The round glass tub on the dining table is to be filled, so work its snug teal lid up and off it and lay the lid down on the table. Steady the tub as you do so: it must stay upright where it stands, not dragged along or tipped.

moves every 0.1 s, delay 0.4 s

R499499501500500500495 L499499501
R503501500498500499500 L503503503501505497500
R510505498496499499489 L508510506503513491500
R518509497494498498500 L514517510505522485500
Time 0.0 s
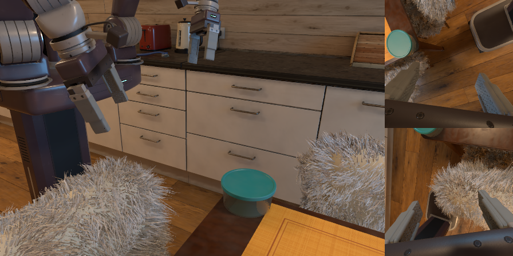C522 R460546378530593520487524404094e411444406 L504533460489594469457523587094e459439503

R525512496491497497490 L520521512506531481500
R528514496489496496500 L524521511507536479500
R530514497489497496489 L527520509508538478500
R529514498488497497500 L527518505509539478500
R529513499488497496489 L528515502509540478500
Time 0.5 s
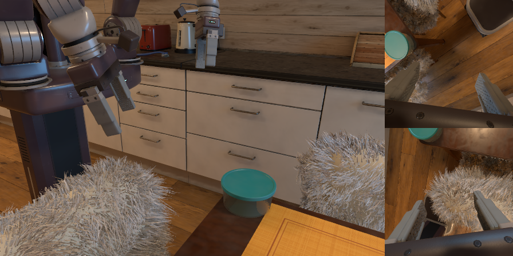C522 R466549377531594514490518402070e414445405 L509539463497597476483523596094e461440502

R529513501487496496500 L528514498509540479500
R529513502487496497487 L528512494510540479500
R529513503486497497500 L527511490510540479500
R529513504485497496487 L526510487509540480500
R529511506485496496500 L525509484510540480500
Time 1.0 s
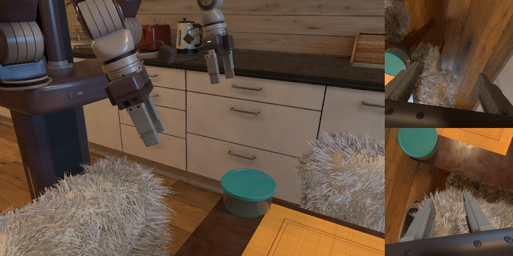C522 R482558376536593497497498400048e424450405 L524549465522596484557500582094e467443498

R527510508484496497495 L524508482510540479500e513516494
R525509510484496498500 L521508478509540479500
R522508511484496498500 L519507476509539478500
R520506512484496498500 L517507475508539478500
R518506513483496498500 L514508474508538478500
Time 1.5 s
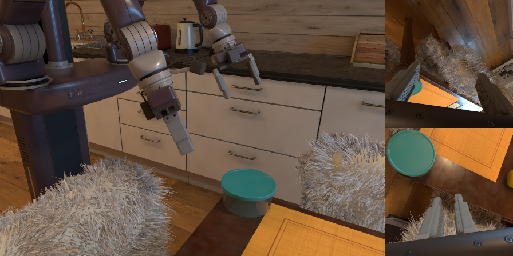C522 R498565378542587476503472404017e437456409 L538556458542588477590461518094e476449492

R515505515483496498500 L510509472507537477500
R513503516484496498500 L507509471506537476500
R511501516484497498500 L504508472505536475500
R509501516484497498500 L501509472504535475500
R507500518484496498500 L498510473503534474500
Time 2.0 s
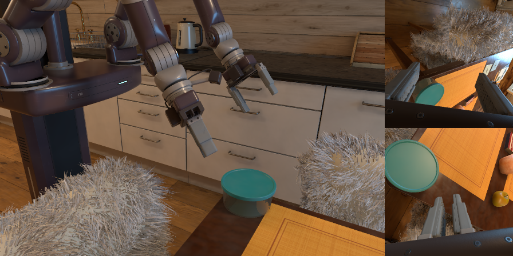C522 R509570385547575454508444417017e448464418 L548561444551574456556433451094e483459489

R506498518484496498500 L495510475502532474500
R503497519484497498500 L491510477500532473500
R501496520484497498500 L489511480499531472500
R501495520484496498500 L486511483497529472500
R500494521484496498500 L483511486495528471500
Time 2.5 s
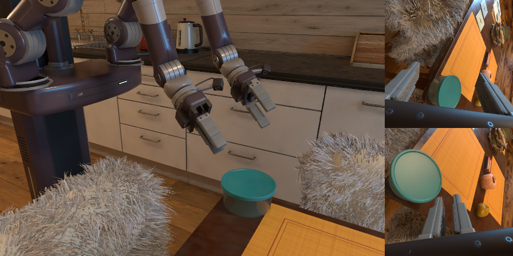C522 R515571394553557437511422438017e456473430 L550567429545557431481430431094e493472485

R497493521484497498500 L480512490494527471500
R496492522485497498500e506515525 L478513493492526471500e497547510
R496493521486497498500 L477512497491523473500
R495493518487497497500 L477510501491519476500
R496494514490498498500 L482509502492514481500
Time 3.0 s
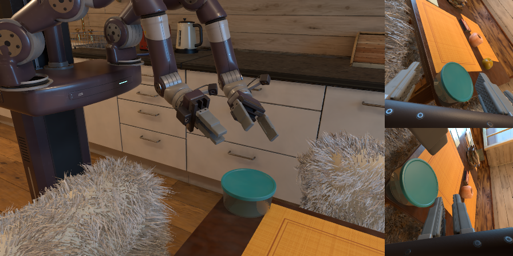C522 R515568405559535427511407464017e460481443 L543573419525536410419457461094e501488484

R497495510493499499500 L487506502494510486500
R497497506496499499500 L491503502496505492500
L495500501498502497500
hold
hold
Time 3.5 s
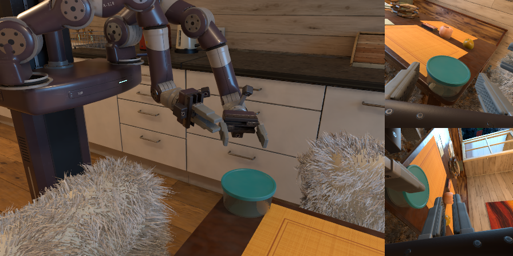C522 R514565415563516424510401487017e461488454 L533579419502516401400495497094e502508488

hold
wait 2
R498498499 L498498499
hold
R498499499
hold
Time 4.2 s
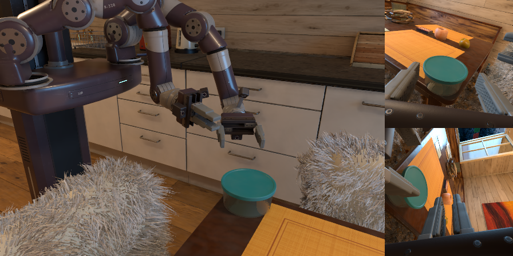C522 R513565416564514424509401489017e461489456 L531580419500514401400500500094e502511489

hold
R500509498 L499507497
R501519496 L499516494
R503525494 L500523491
R504529493 L500525490
R504530492 L499526489
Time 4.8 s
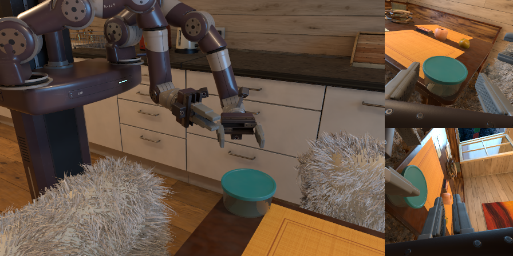C522 R513565416564514424509401489017e461489456 L531580419500514401400500500094e502510488

R505530492 L499525488
R506530491 L499525486
R506528490 L499523484
R507523489 L499517483
R507516489 L499510484
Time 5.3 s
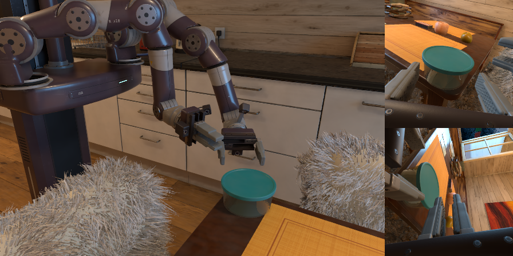C522 R515579413563514424509401489017e465503454 L531592414499514401400500501094e502523485

R507508490 L500504487
R505503492 L499501490
L499499494
R500499499
hold
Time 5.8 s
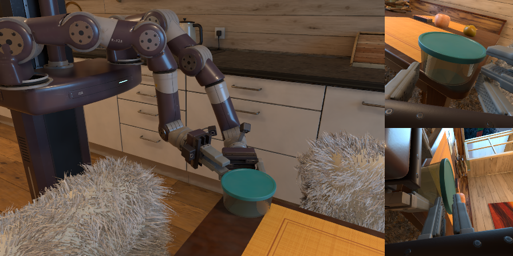C522 R520592407563514424509401490017e468517449 L531603406499514401400500501094e499536481

hold
R501501498
R503502497500500500483
R502502497
hold
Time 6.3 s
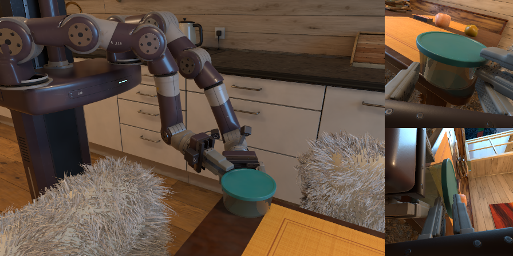C522 R521593405564514424509401489017e468518447 L531603403500514401400500500094e499538480

hold
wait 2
R498500501 L500500496
R498499502 L502502493
R497498503 L502502494
R496495503 L500501497
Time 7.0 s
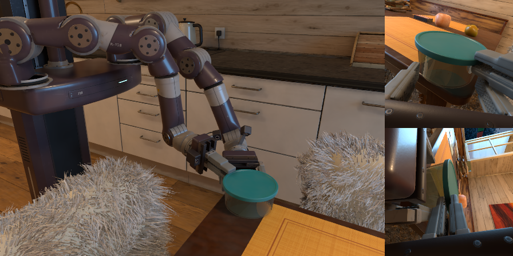C522 R523594404564514424509401490009e468519446 L531603403500514401400500500094e499538480

R496493504 L501501498
R497491504
R497494502 L501501498
R498494500
R499494499 L500501499
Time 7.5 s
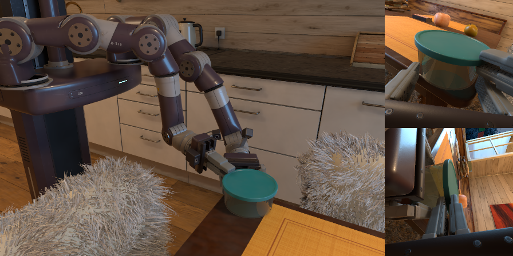C522 R522593405564514424509401489009e468518446 L532605401498513401400499502094e498540479

R500495497 L500500500
R500496498
hold
hold
hold
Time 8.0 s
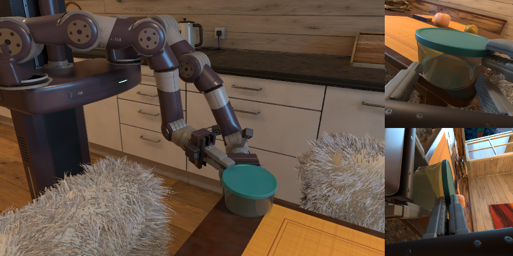C522 R522590405564514424509401489009e468515447 L532605402498513401400499501094e498540479

R500492498
R500485495
R495481486503503502500
R489481475506506503500 L500499501
R484489464508508505500 L500498507
R480500456509509506500 L499496514
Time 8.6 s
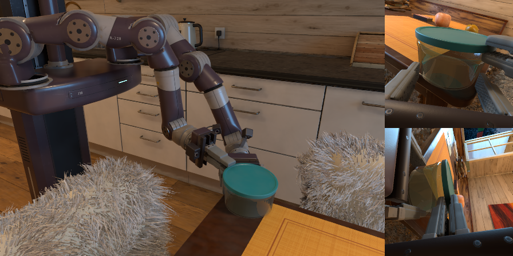C522 R522588404564514424509401489009e468513446 L532605402499513401400499501094e498540479

R478510454509508506500 L499494520
R479517455508508506500 L501490524
R482522461507507505500 L503488526
R485524470506505504500 L503487525
R491521484504503502500 L504485524
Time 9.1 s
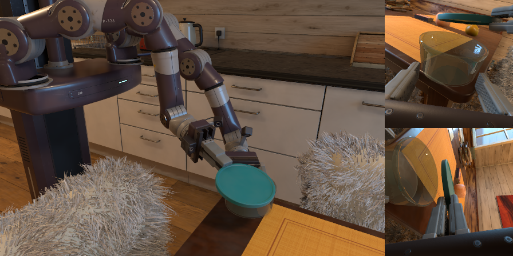C522 R517583389554527420514404477009e468500435 L532604405500514401400499500094e499538481

R496516495 L506484522
R498511500 L506485518
R499506501500500500510 L504488513
R499504500501500501507 L502492506
hold
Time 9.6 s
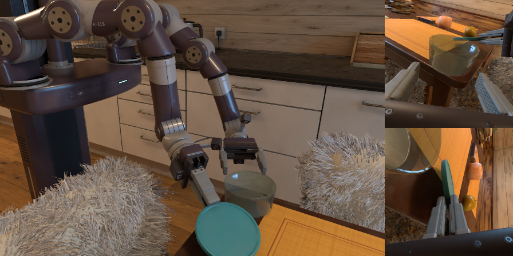C522 R509594371543540419519408464009e467503421 L534598418500514401400500500094e503530488

L499499500
hold
R499501501
R499504501
R499506501
